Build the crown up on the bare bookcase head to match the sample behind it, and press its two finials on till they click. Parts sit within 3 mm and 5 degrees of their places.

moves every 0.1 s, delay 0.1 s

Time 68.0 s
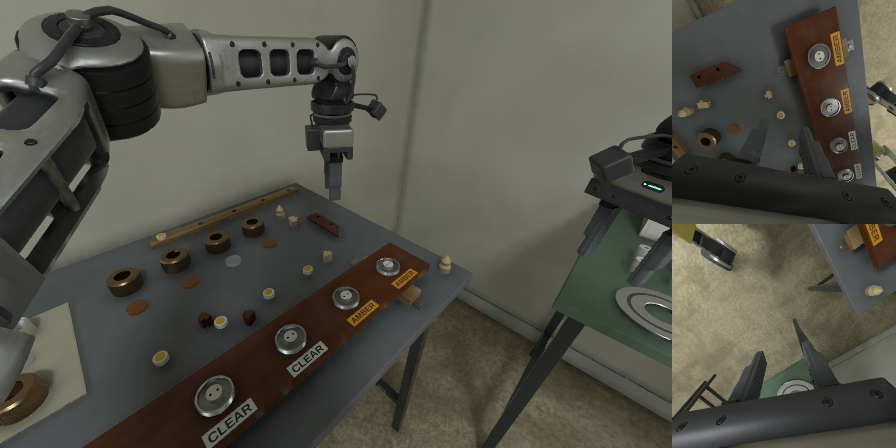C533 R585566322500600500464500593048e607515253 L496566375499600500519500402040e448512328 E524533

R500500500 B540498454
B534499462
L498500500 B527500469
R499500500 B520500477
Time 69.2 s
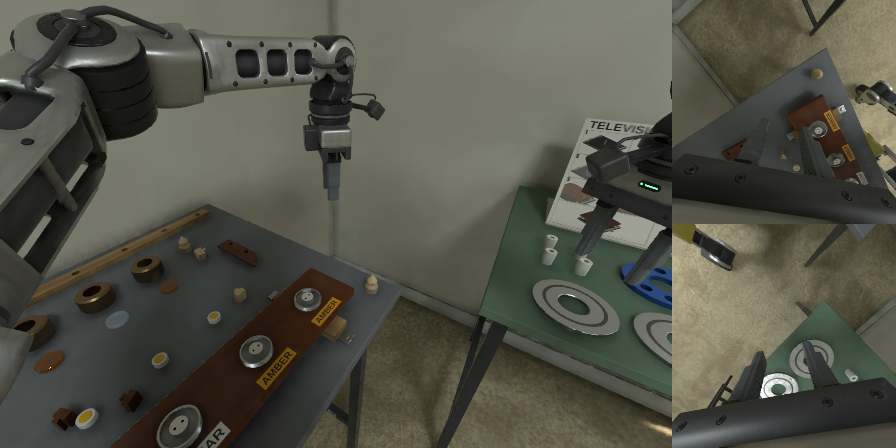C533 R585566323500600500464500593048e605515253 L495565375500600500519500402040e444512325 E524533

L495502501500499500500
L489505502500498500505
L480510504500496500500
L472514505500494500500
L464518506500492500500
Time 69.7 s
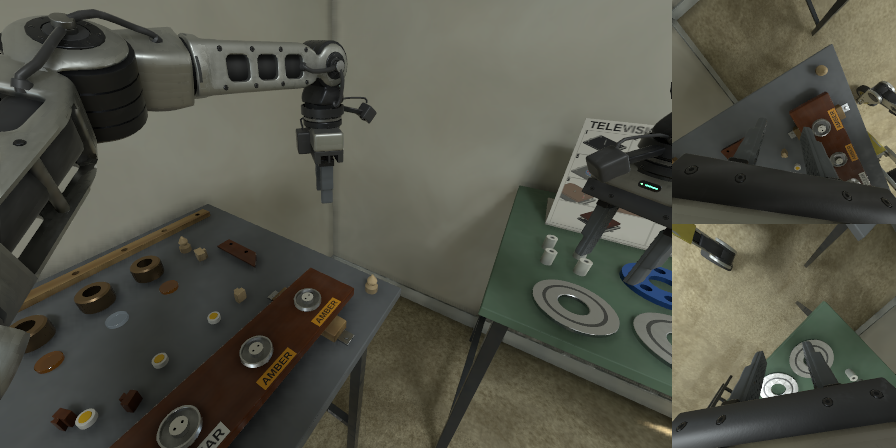C533 R585566323500600501464500593048e605515253 L489569376500600500523500403045e437513325 E524533

L459520508500491500500
L456521508500491500500
L456521508500491500500
L457521508500491500500
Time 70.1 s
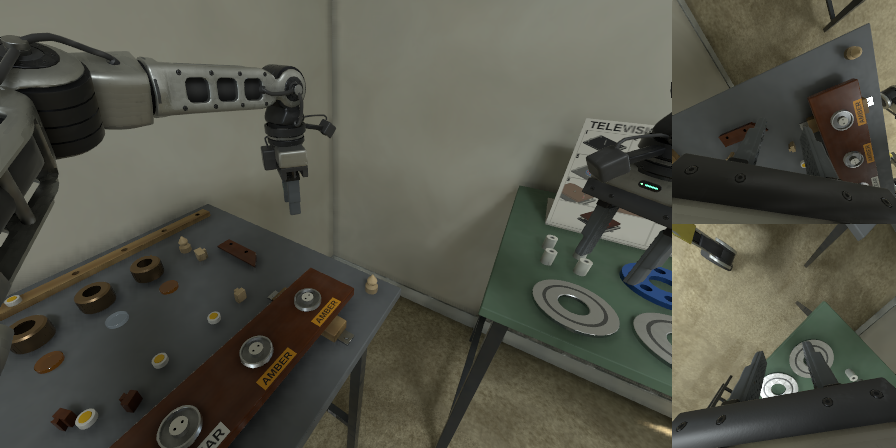C533 R585566323500600501464500593048e605515253 L471577379500600500536500407045e424518323 E524533

L457520508500491500500
L456521508500491500500
L456521508500490500500
L457521508500490500500
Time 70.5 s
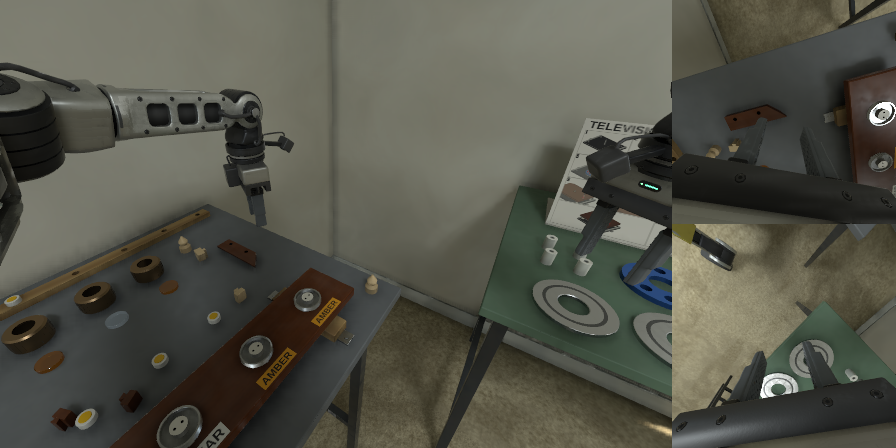C533 R585566323500600501464500593048e605515253 L451587383500600500549500413045e415523320 E524533

L457521508500491500500
L457520508500491500500
L458520508500491500500
L463518507501492500500
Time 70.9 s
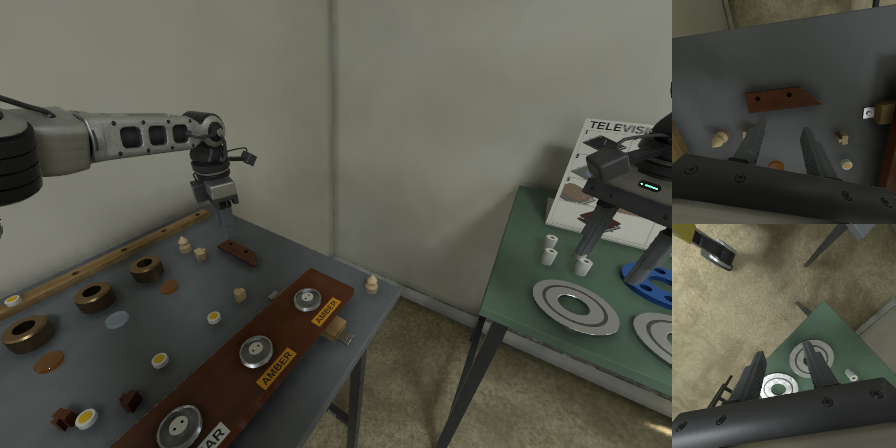C533 R585566323500600501464500593048e605515253 L432596386500600500561499421045e410529319 E524533

L468515506501493501500
L478510505500496501500
L487506503500498500500
L494503501500499500500
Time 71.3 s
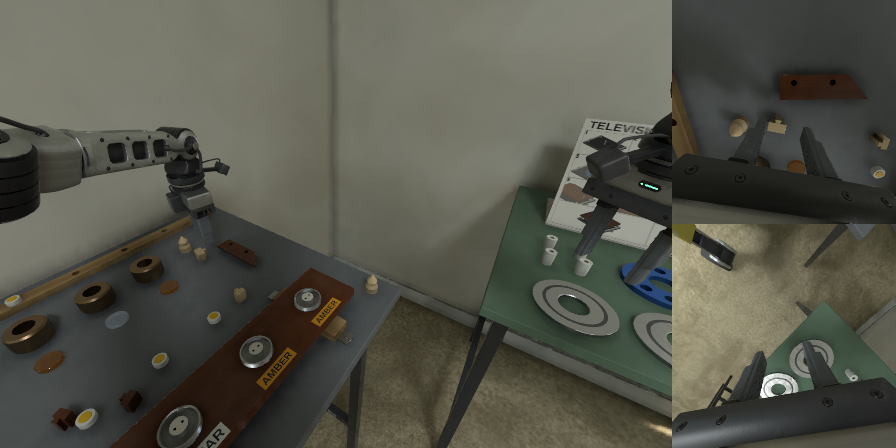C533 R585566323500600501464500593048e605515253 L420602389500600500567500426045e409533319 E524533

hold
hold
hold
L498503498
L495507495
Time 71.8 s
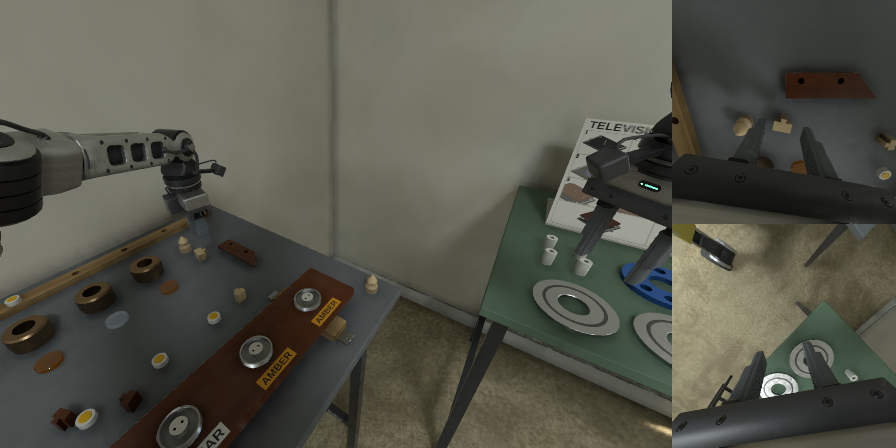C533 R585566323500600500464500593048e605515253 L419603389500600500568500427045e409533319 E524533

L493513493500499500500
L493517493
L496519496
L498518499
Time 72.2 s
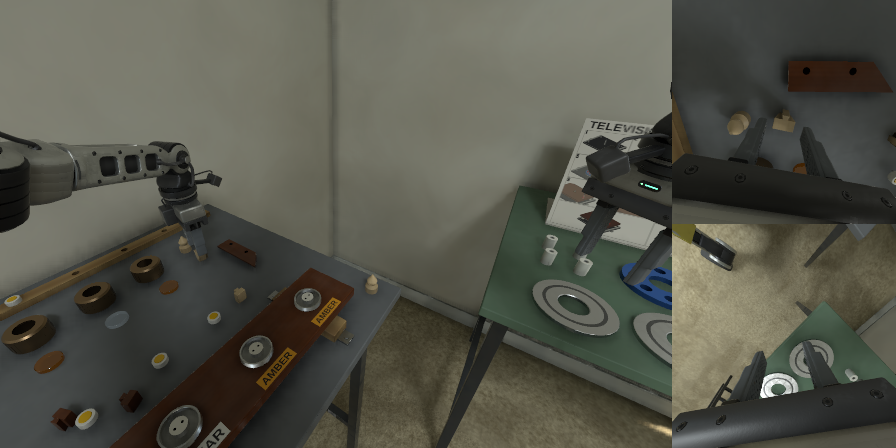C533 R585566323500600501464500593048e605515253 L416610386500600500569500427045e406535317 E524533

L500513500
L500507500
hold
hold
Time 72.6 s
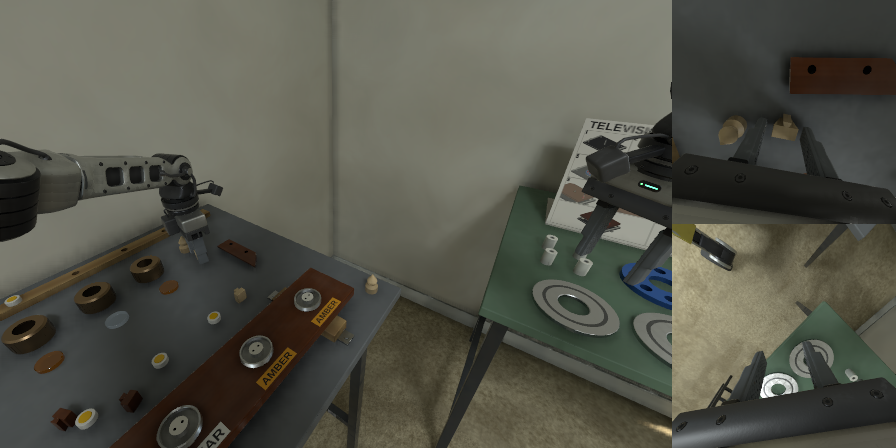C533 R585566323500600500464500593048e605515253 L416613386500600500569500427045e407537318 E524533

L500500500500500500460
L500500500500500500460
L500500500500500500466
hold
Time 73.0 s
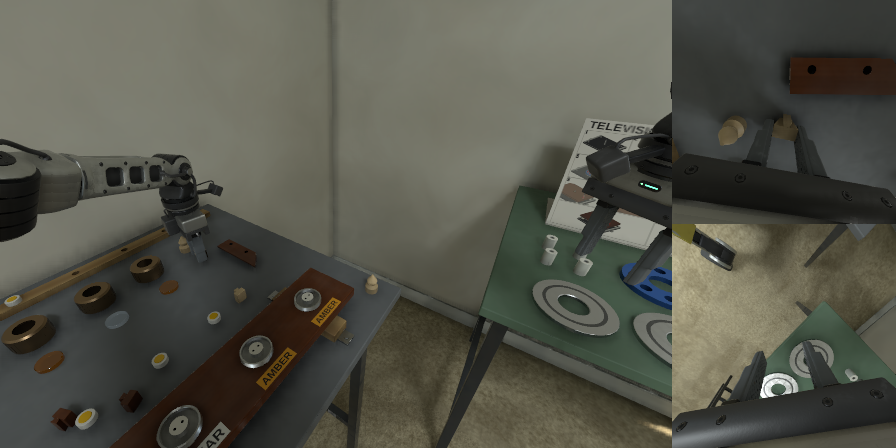C533 R585566323500600500464500593048e605515253 L416613386500600500569500427028e407537318 E524533

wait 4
L500497500
L501492500
L505486498500499500500
L509481495500498500500
L516476493500497500500
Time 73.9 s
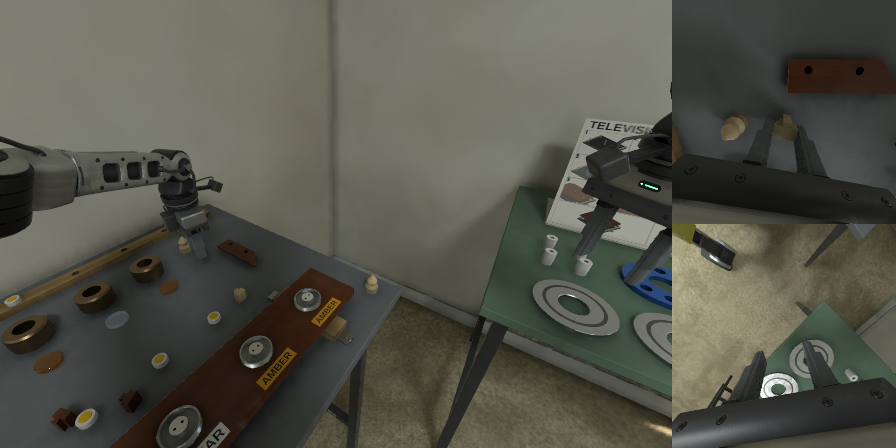C533 R585566323500600500464500593048e605515253 L417609385500600500569500428028e405534316 E524533

L522472490500495500500
L528471488500493500500
L531472486500493500500
L532472486499493500500
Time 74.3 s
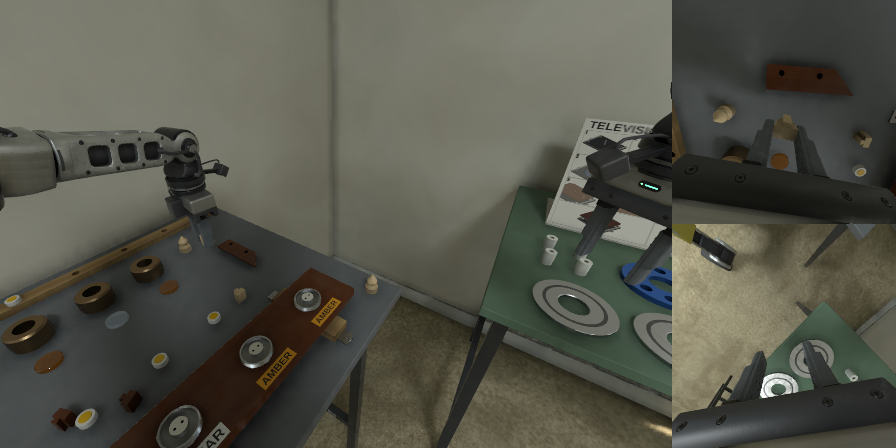C533 R585566323500600500464500593048e605515253 L428597381500600501575501434028e402529314 E524533

L532472486499493500500
L533472486500493500500
L533472485500493499500
L532472485499493499500
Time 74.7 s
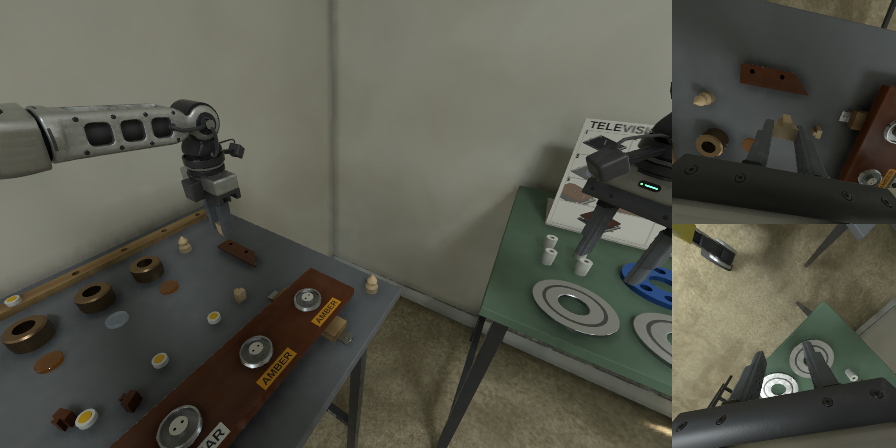C533 R585566323500600500464500593048e605515253 L442584374500600501582501442028e403524314 E524533

L532472486499492500500
L533472486500492500500
L532473486500493500500
L528476487500494500500
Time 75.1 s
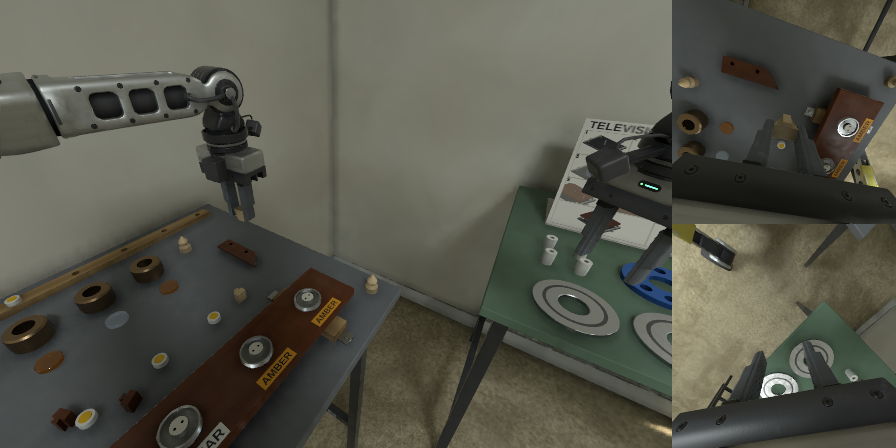C533 R585566323500600500464500593048e605515253 L457572368500600501588500452028e408519315 E524533

L523480490500495500500
L516486493499496500500
L510491496
L505496498500499499500
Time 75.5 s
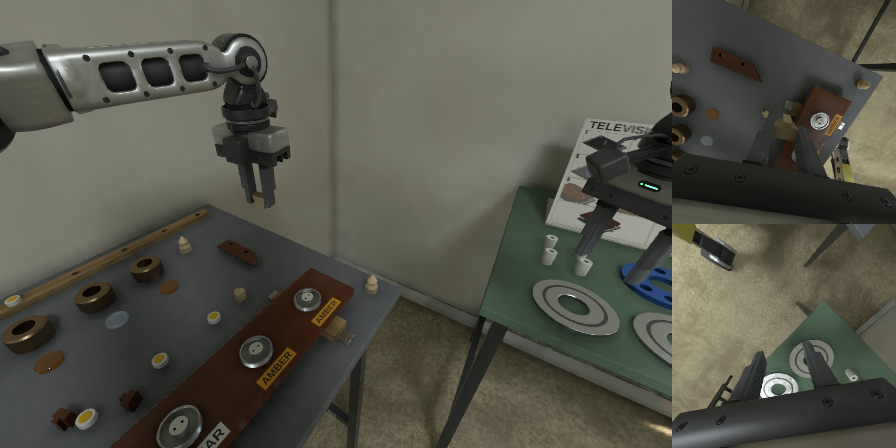C533 R585566323500600500464500593048e605515253 L465564364499600500591500459028e412515316 E524533

hold
hold
hold
B498500502
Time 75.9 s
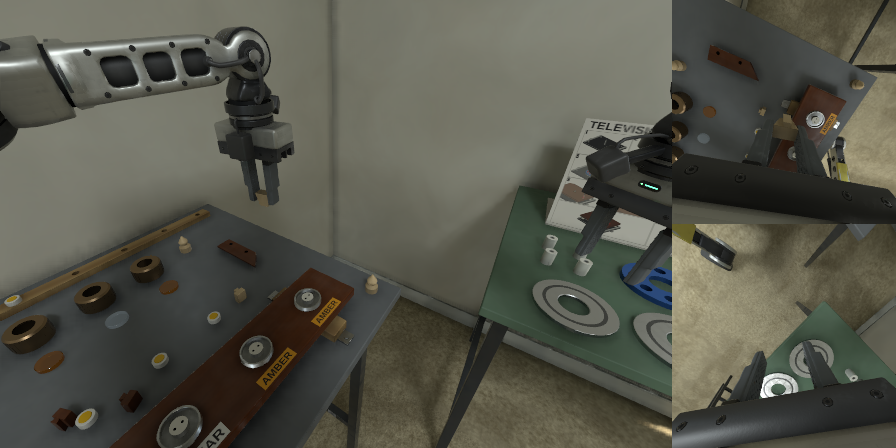C533 R585566323500600500464500593048e605515253 L466563363500600500591500459028e412515316 E524533

B492500509
B484500519
B475499528
R498499500 L498499499 B467499537
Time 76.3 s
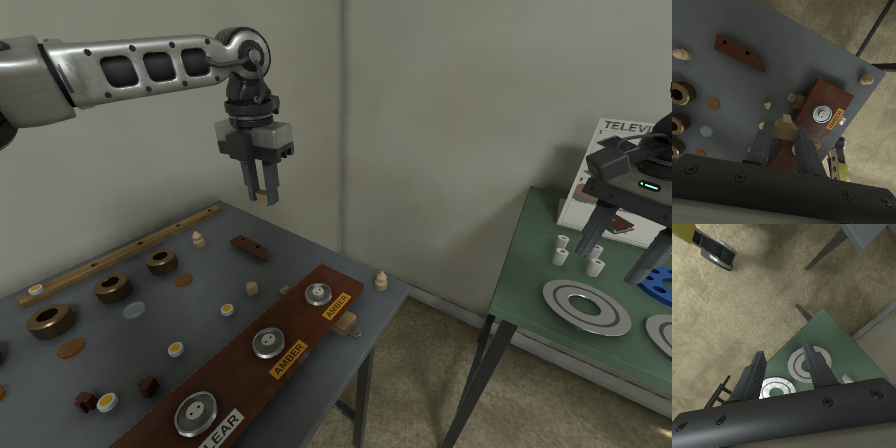C533 R585566323500600500464500593048e605515253 L466564363500600500591500459028e412515316 E524533

B460498546
B453498554
B447497560
B442497566
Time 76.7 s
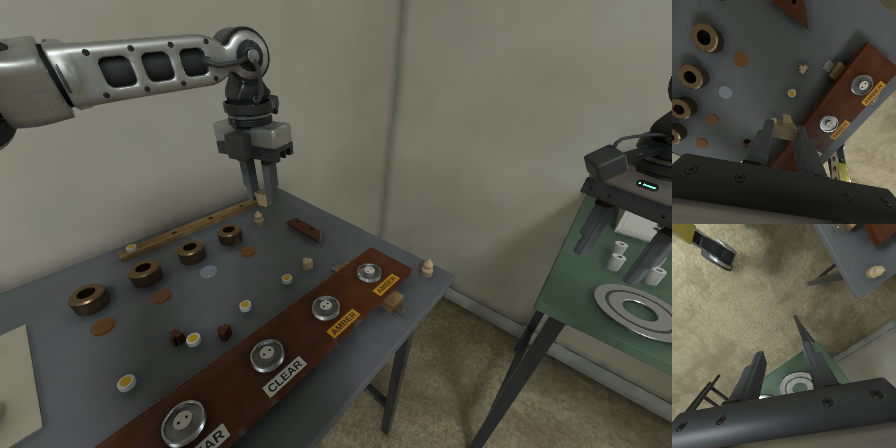C533 R585566323500600500464500593048e605515253 L466564363500600500591500459028e412515316 E524533

B439496571
R499500500 L499500499 B436495575
B433495577
B431495579
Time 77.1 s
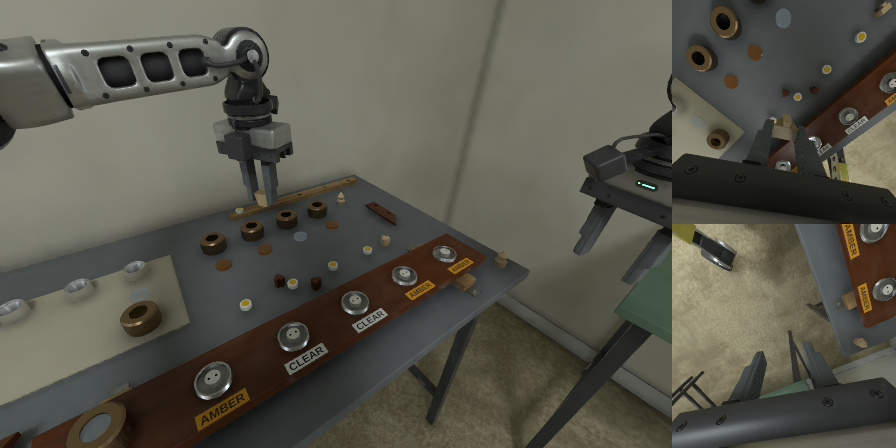C533 R584566323500600500464500593048e605515254 L466564363501600500591499459028e411515316 E524533

L500499500 B431495579
B432495578
R501500500 L501500500500500501500 B435495576
B438496572
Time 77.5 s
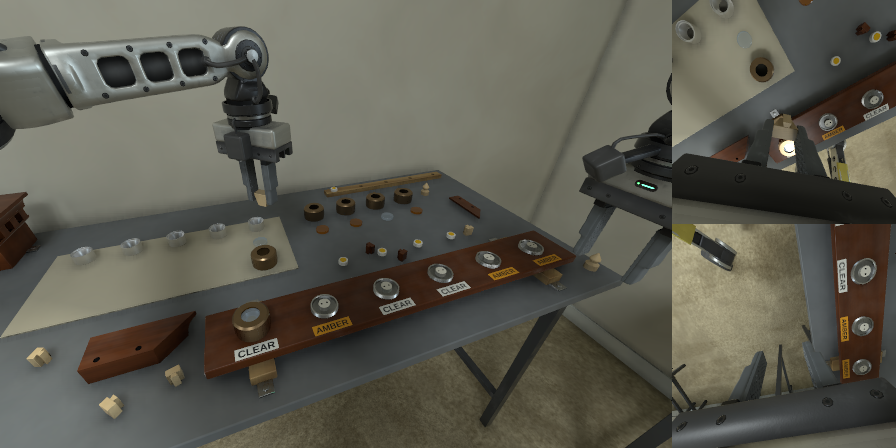C533 R584566323500600500464500593048e605515254 L466563364500600500591500459028e412515316 E524533

B441496568
B446497562
B452497556
B458498548
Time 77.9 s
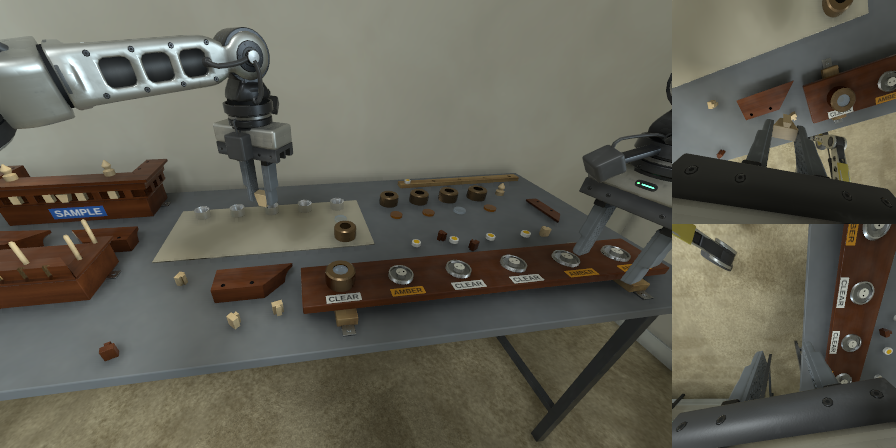C533 R585566323500600500464500593048e605515254 L466563364500600500591500459028e412515316 E524533

R502501500 L502500501 B465499540
B473499531
B481500522
B489500513
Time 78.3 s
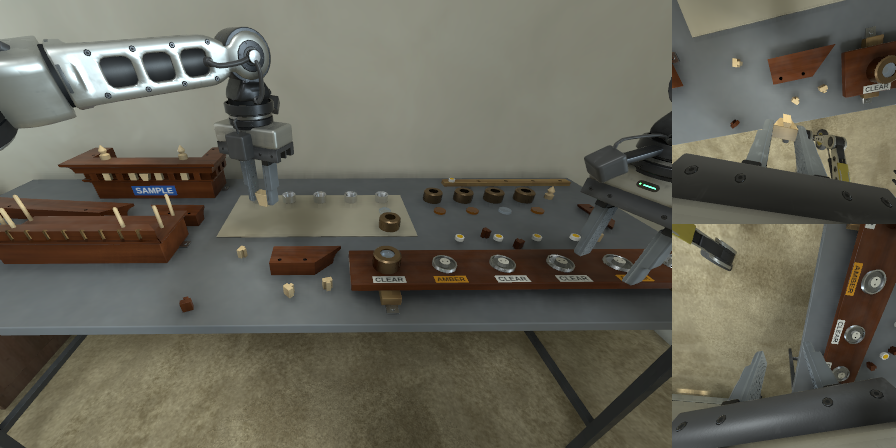C533 R585566323500600501464500593048e605515254 L466563364500600500591500459028e412515317 E524533

R501500500 L501501501
hold
R501501500 L502500500
hold
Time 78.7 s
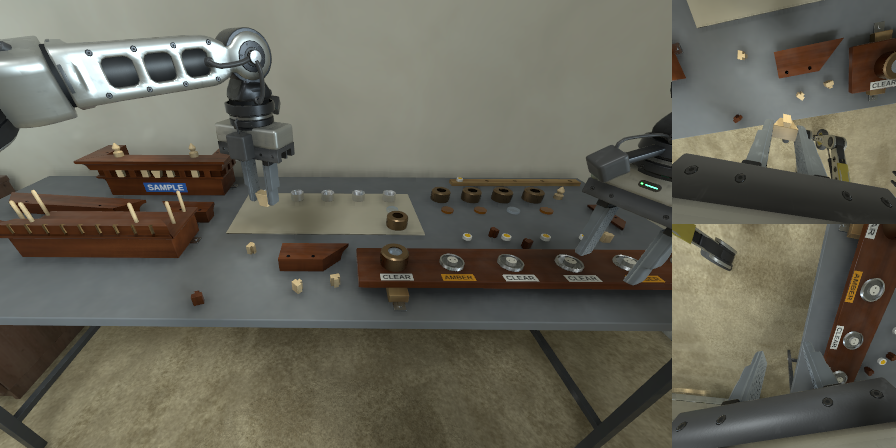C533 R585566323500600500464500593048e605515253 L466564363500600500591500459028e412515316 E524533

hold
hold
hold
B506500506
B517500519
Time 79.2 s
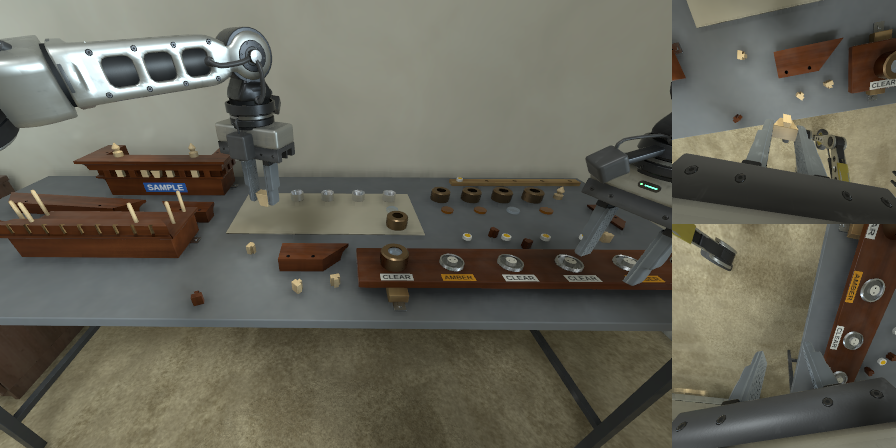C533 R585566323500600501464500593048e605515255 L466563363500600500591500459028e412515317 E524533

R500501502 B531501535
L499502502 B544502548
R499501502 B553503557
B558503564
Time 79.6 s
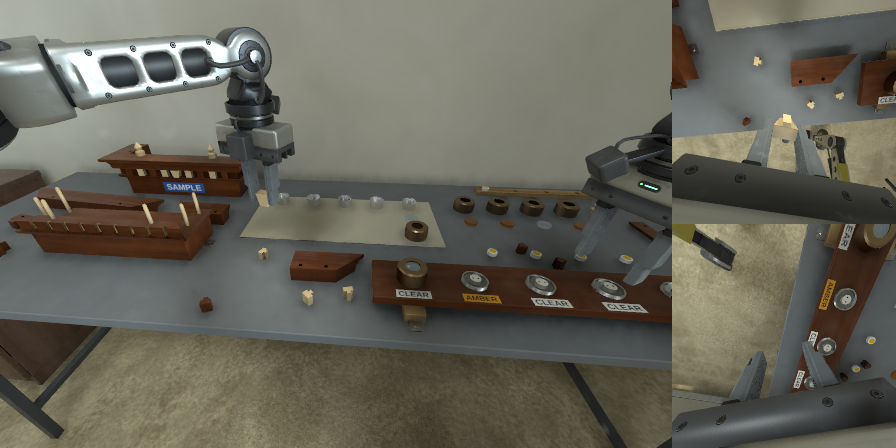C533 R585566323500600501464499593048e605515259 L466563364500600500591500459028e411515318 E524533

R499500501 B560503566
L499500500 B558503564
B552503558
B543503548
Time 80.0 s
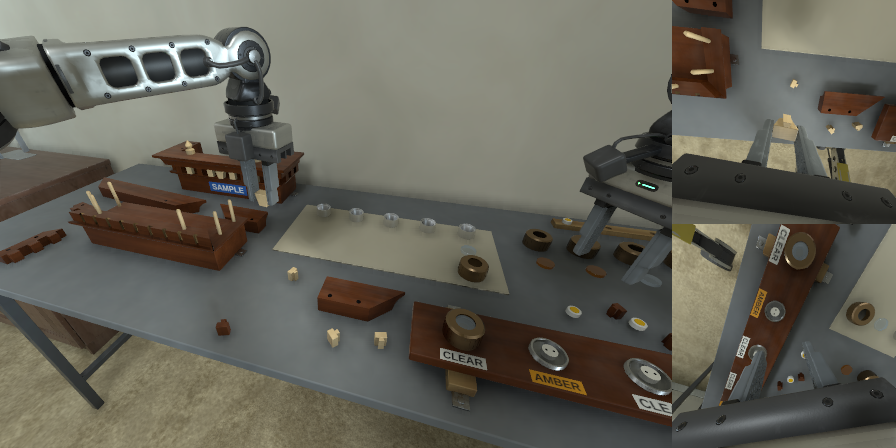C533 R584566323500600500464500593048e605515258 L466564363500600500591500459028e410515317 E524533

L500499499 B532502535
L501499499 B518501520
R501499498
R501499497 L501499498
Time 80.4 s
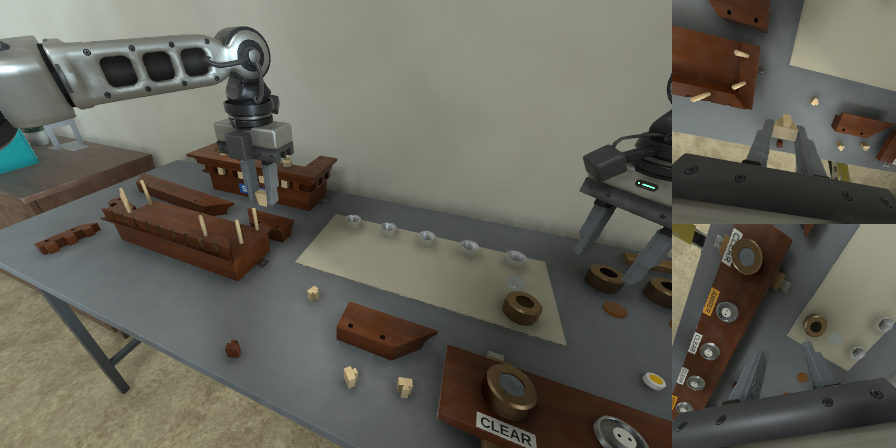C533 R584566323500600500464500593048e605515253 L466564363500600500591500459028e412515316 E524533

hold
hold
hold
hold
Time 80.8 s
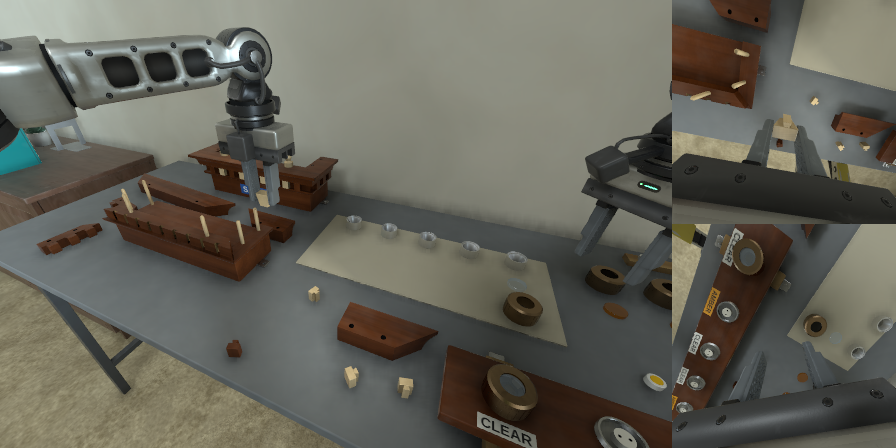C533 R585566323500600500464500593048e605515253 L466564363500600500591500459028e412515316 E524533

R504503498500504500500 L495500501
R510506495500509500487 L487501503
R519511490500516500500 L477502506
R527516487500522500500 L467503509
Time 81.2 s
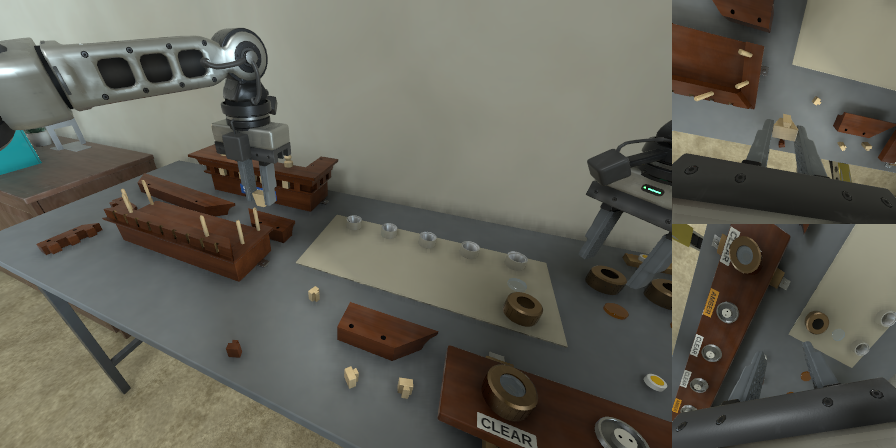C533 R588568321500600501474500596035e608516250 L463564364500600500591500459028e409517315 E524533

R534521484500529500500 L460505511
R538523481500533500500 L455508513
R540524480500534500500 L453510513
R540524480500535500500 L453512513
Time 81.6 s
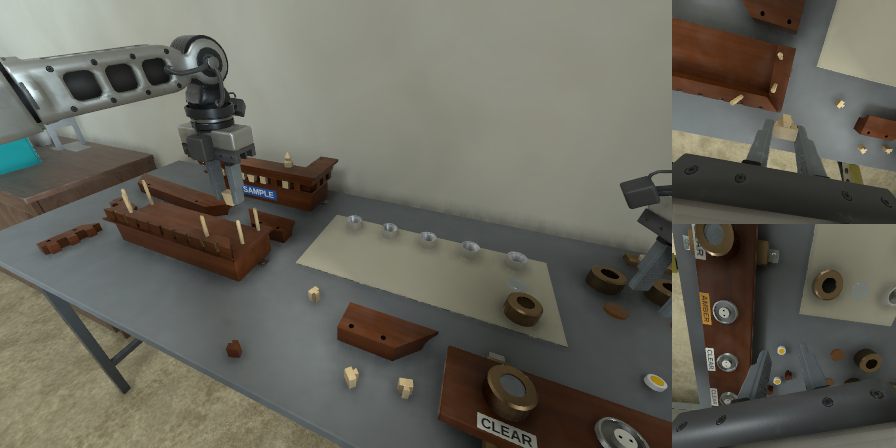C533 R603577314500600501519499598035e615521241 L444567370500600500591500459028e401522311 E524533

R540524480500535500500e511508479 L453514513
R541524480500535500500 L453516513
R541523481500535500500 L453518513
R541524480500535500500 L454520512e495506497
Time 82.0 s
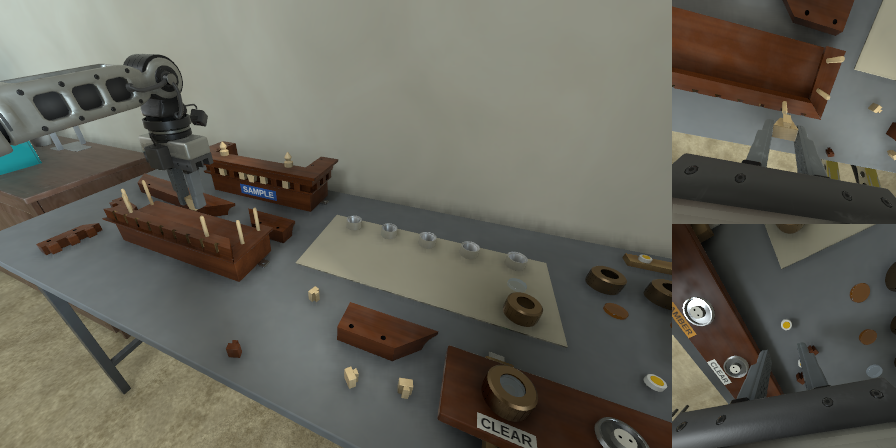C533 R621588305500600500566500575035e619525232 L423573375500600500591500459028e397526308 E524533

R540524480500535500500 L456522512e498505499
R539524481500534500500 L459522512e501505502
R535521483500530500500 L466521509e502506504
R530517485500525500500 L476517507
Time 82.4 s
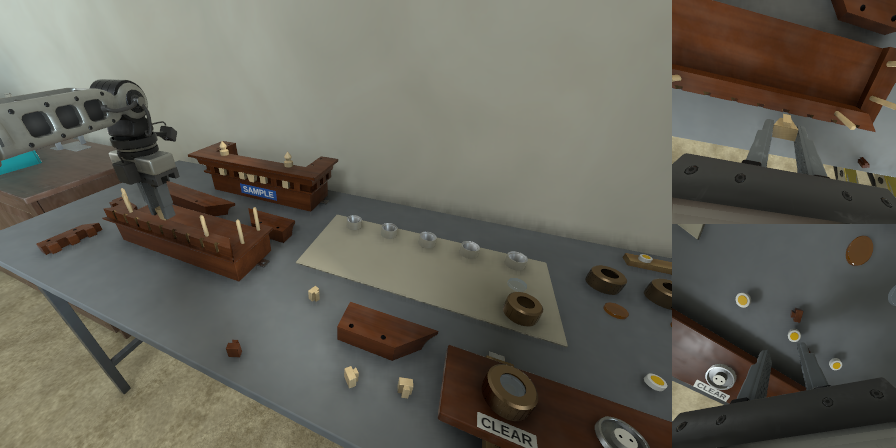C533 R639598296500600500595500531035e621530227 L404583380500600500591500459028e397528309 E524533

R521513489500518500500 L486512504
R513508494500511500500 L494507502
R506503498500505499500 L498503501
L500501500
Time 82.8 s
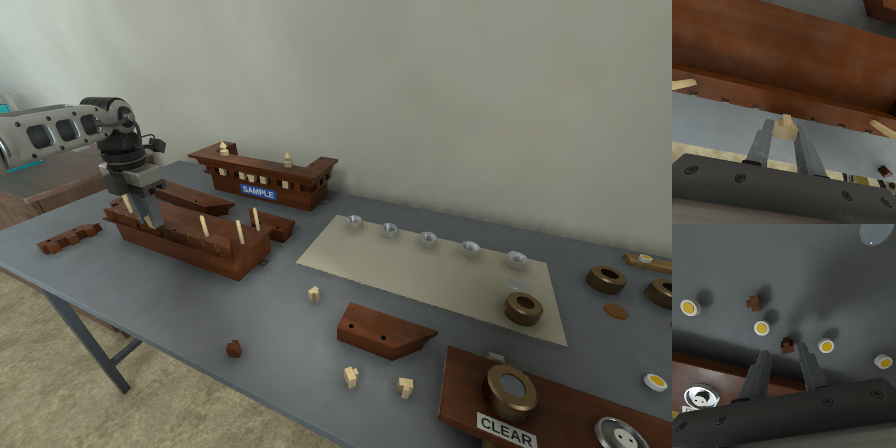C533 R647603292500600500600500507035e622532226 L399587382500600500591500459028e397530310 E524533

R500500500500500500500
hold
hold
hold
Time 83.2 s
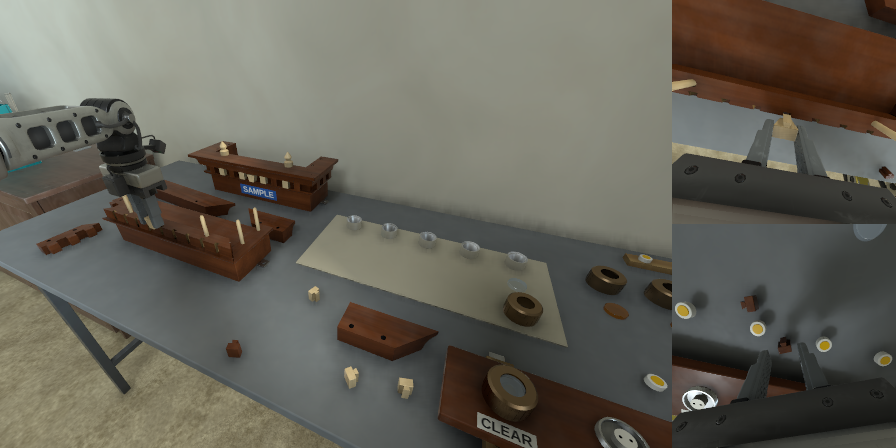C533 R647603292500600500600500507035e622532226 L399588382500600500591500459028e397530310 E524533

L500502500
L500504500499499500500
L500505499
L501504500
L500504500
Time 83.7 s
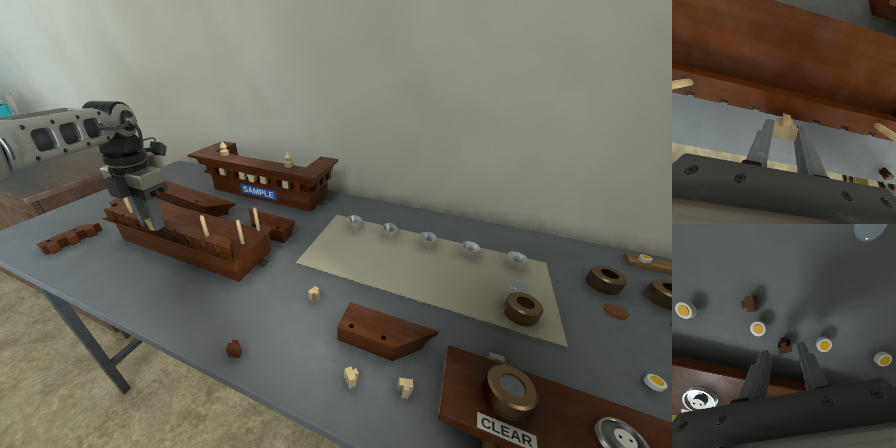C533 R647603292500600500600500507035e622532226 L399589382500600499592500460028e398530310 E524533

L500505500
L500505500
L500505500
L501505500
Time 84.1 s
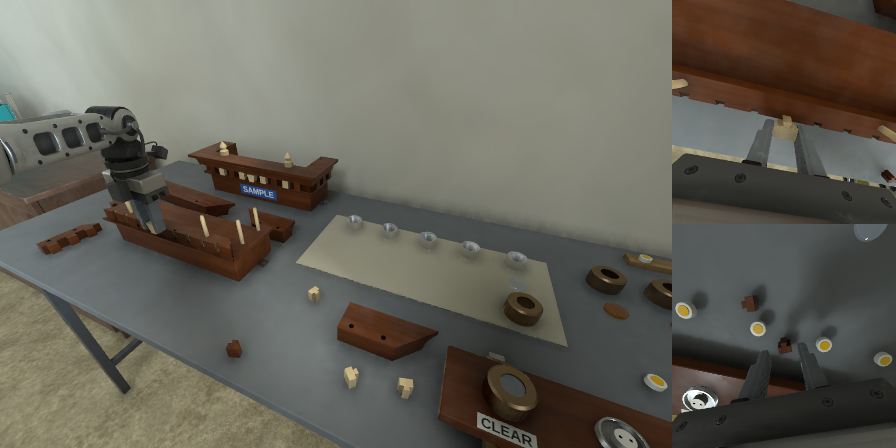C533 R647603292500600500600500507035e622532226 L399591382500600499592500460028e398531310 E524533

L501505501
L500505501
L500505500
L500505500
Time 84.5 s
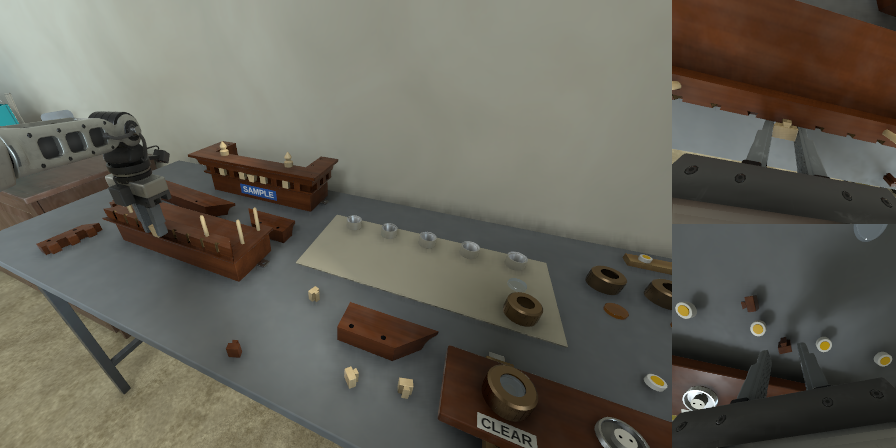C533 R647603292500600500600500507035e622532226 L399594382500600499592500460028e398532311 E524533

L500504501
L500502501
hold
L500501500
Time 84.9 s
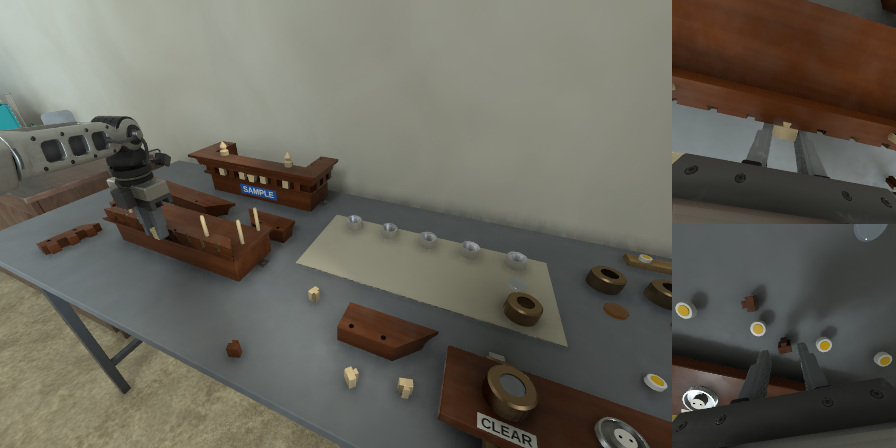C533 R647603292500600500600500507035e622532226 L399595382500600499592500460028e398532311 E524533

hold
L500501500500500500510
R500503497 L500501500500500500506
R500506493 L500500500
R501512491 L500495500
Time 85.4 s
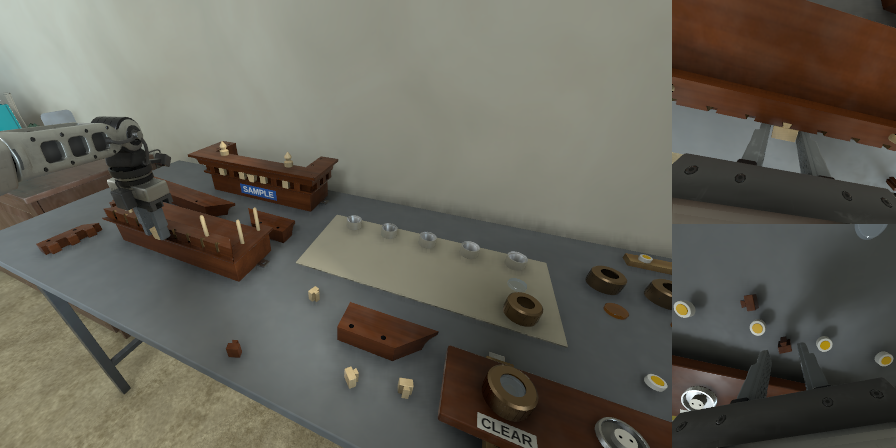C533 R647604291500600500600500507035e622532225 L399595382500600499592500460034e398532311 E524533

R501518492 L500490500
R500520495 L502484499
R500518498 L504478498500498500500
R500513500 L511473495500494500500
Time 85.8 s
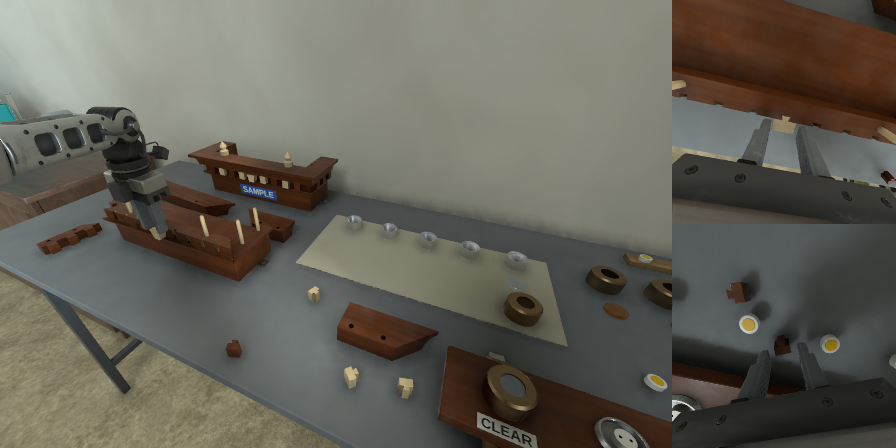C533 R647612288500600500600500507035e622535224 L400588382500600500592500461034e397530310 E524533

R500507500500500500465 L519472491499489500500
R500503500 L529474487500484500500
L537477484500480500500
L541480482500478500500
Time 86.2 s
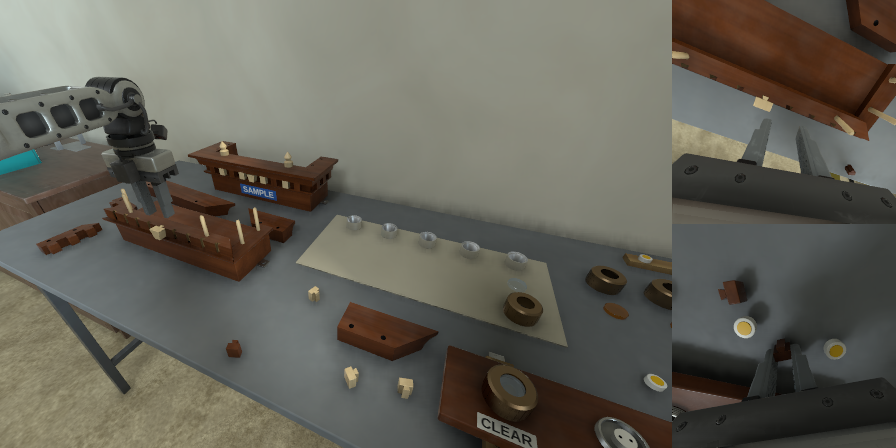C533 R647614288500600500600500507019e622536225 L412577376500600500599500483034e395527307 E524533

L541482482500477500500e499492497
L542485482500476500500e502491500
L543487481499476500500e504492502
L543489481499476499500e506492504
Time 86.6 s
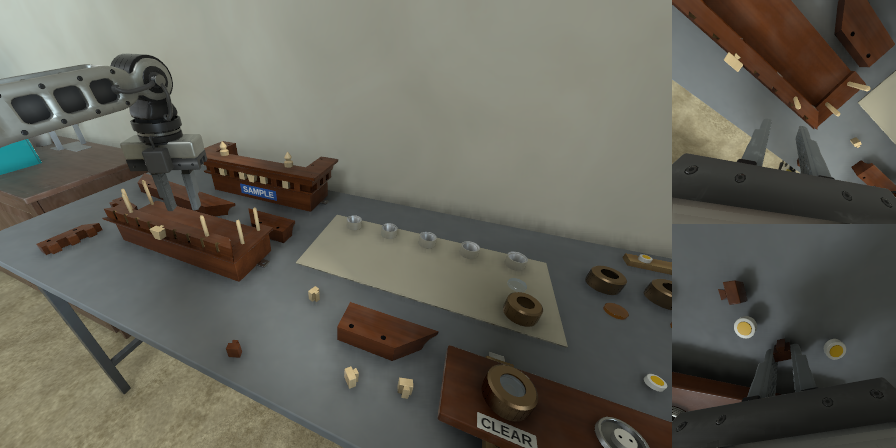C533 R647614288500600500600500507019e622536225 L431570368499600500598501518034e395524306 E524533

L543490482500476499500
L543492481500476500500
L544494481500475500500
L541496482500477499500
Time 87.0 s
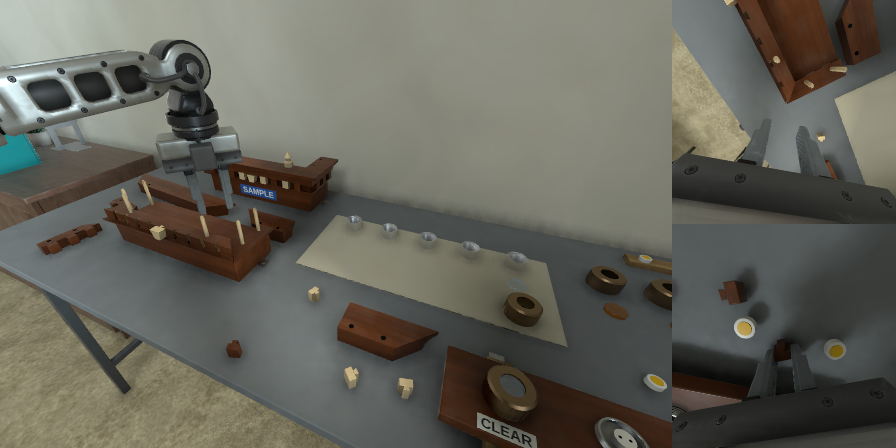C533 R647614288500600500600500507019e622536225 L450566360499600500585500552034e399520309 E524533

L535498484500480499500
L525499488500485500500e511490505
L516500493500491500500
L508500497
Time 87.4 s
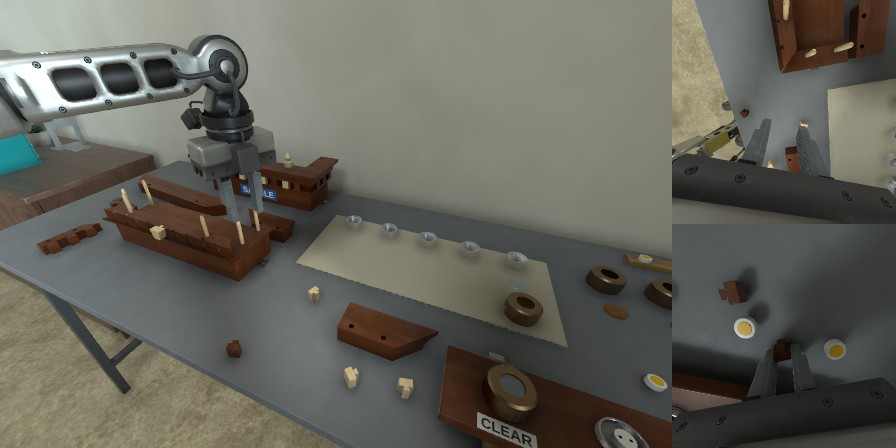C533 R647614288500600500600500507019e622536225 L462565354500600501571500570034e404516312 E524533

L502500499499499500500
hold
hold
R500496500
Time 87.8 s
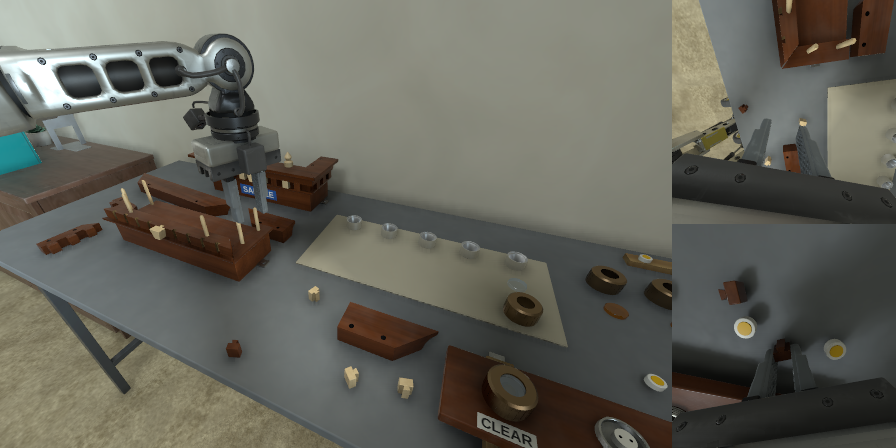C533 R647614288500600500600500507019e622536225 L462565354499600500571501571034e404516312 E524533

R499492500
R496484502500503500500
R493476504500508500500e500488499
R487469506500514500500e499484497
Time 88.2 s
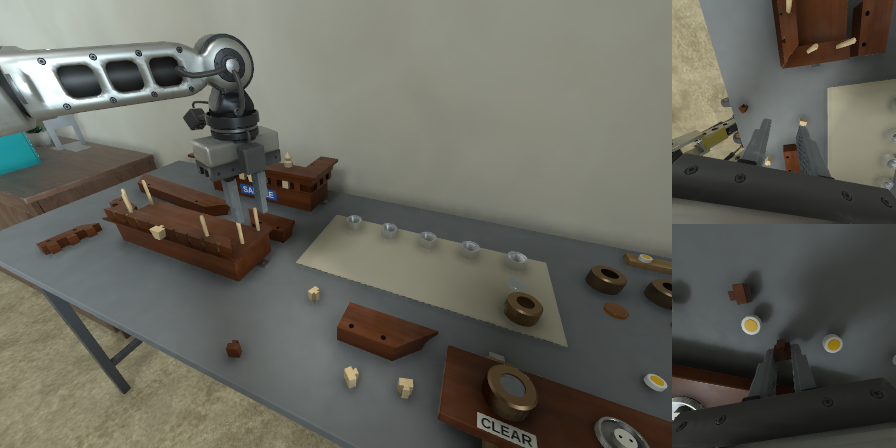C533 R646608289500600500600500501019e622533223 L462566354500600500571501571034e404516312 E524533

R482465508500519500500e498483497
R478462509499522500500
R476461511499524501500
R475462511500526501500
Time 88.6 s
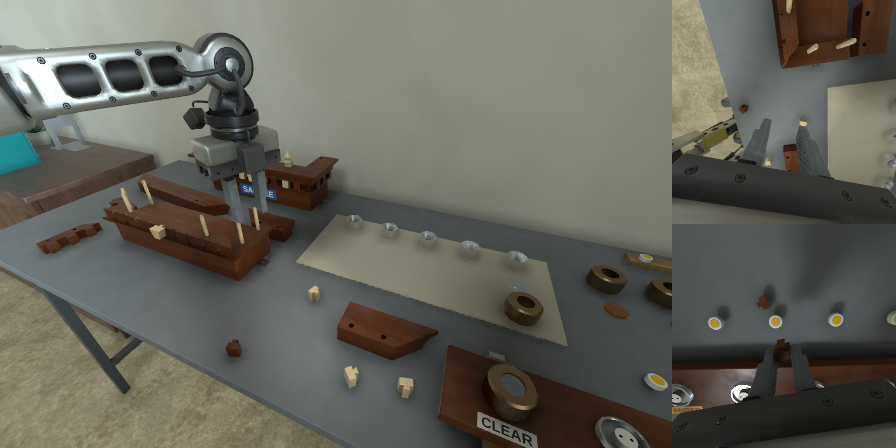C533 R636591293500600500595500469019e621526223 L462565354499600500571501571034e404516312 E524533

R475462511500526500500
R475461511500526500500
R475462511500526500500
R478466510500523500500
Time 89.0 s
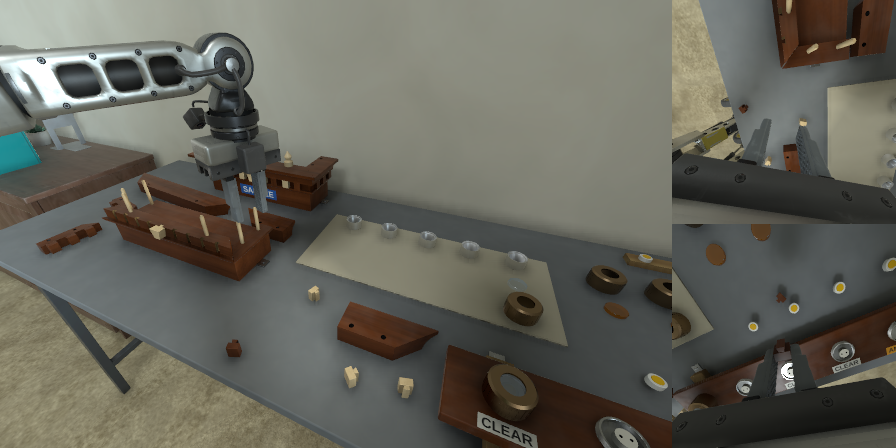C533 R625574298500600500576500435019e619519226 L462565354499600500571501571034e404516312 E524533

R482472508499519501500
R487481505499514501500
R492488504500509500500
R496494502
